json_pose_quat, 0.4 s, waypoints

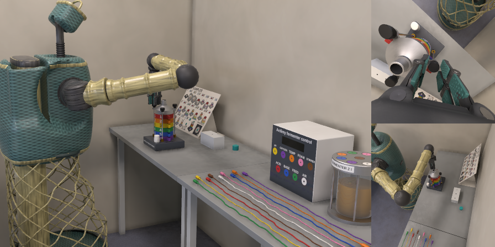R 573 -3 253, 0 0 -100, -33 94 0, 30. Base. Camera -618 -2487 780, 48 85 -23, 87 -49 2
{"arm": {"position": [0.573, -0.003, 0.253], "rotation": [0.000, 0.167, -0.986, 0.000], "gripper": 0.030}, "base": [0.000, 0.000, 0.000]}

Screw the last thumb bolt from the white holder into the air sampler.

{"arm": {"position": [0.573, -0.002, 0.253], "rotation": [0.000, 0.166, -0.986, -0.001], "gripper": 0.015}}
